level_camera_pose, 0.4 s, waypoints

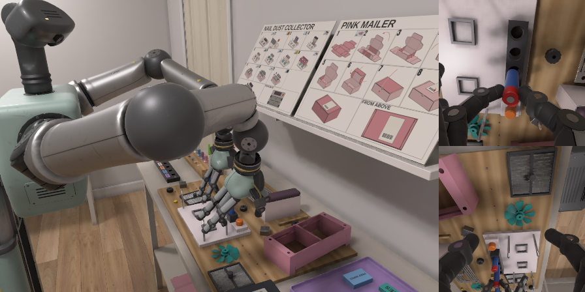R 36 440 743, -9 97 23, -93 1 -37, 76, tips 0 -48 145, 23 103 129, 0 46 146, -23 100 131. L 1 497 1000, 0 100 0, 93 0 37, 12, tips 0 15 145, 23 -81 144, 0 -15 146, -23 -84 143. Base. Camera 614, -1 32 95, 100 4 0
R509610436491597523407501463076t500500500i500500500m500500500r500500500 L500624500500600500593500537012t500500500i500500500m500500500r500500500 B500500500

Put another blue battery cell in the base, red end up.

Ri500501499r500503497 L501626500497600499593503537000t500488495m500518492r500495496
